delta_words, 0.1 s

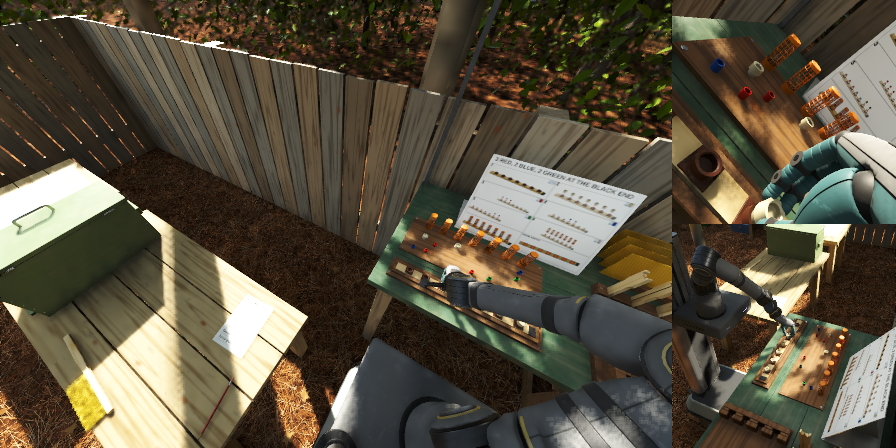R 348 673 308, 8 100 2, 52 -6 85, 11, tips 12 27 104, 20 50 105, 6 51 105. Base. Camera 725, 0 77 64, 100 0 0

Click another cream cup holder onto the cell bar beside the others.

R left 1 down 10 tipright 1 close 11t504521492i498489496m499489495 B500500500
